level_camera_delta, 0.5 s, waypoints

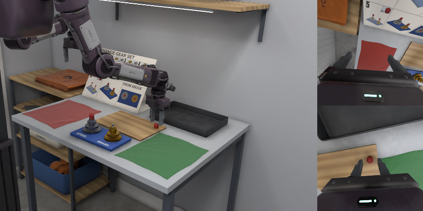R 21 628 1448, 0 100 0, 73 0 -69, 44. L -421 444 1767, 0 100 0, 88 0 -48, 110. Base. Camera 674, 2 36 93, 100 -5 0

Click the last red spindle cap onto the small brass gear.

R499519501500500500500 L500500500 B500500500
